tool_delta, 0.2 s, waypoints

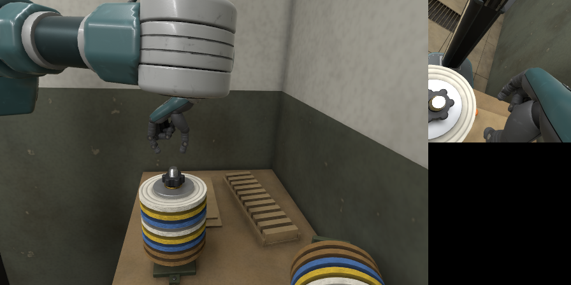R -99 256 619, 8 100 4, -99 8 11, 30, tips 15 15 124, 15 78 125, 6 43 74, -10 40 64, -22 40 58. Base. Camera 527, 1 36 93, 100 -4 0

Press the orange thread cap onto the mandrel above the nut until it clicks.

R471528546497498459499t500500500i500501500m500500501r500500501l501500500 B500500500
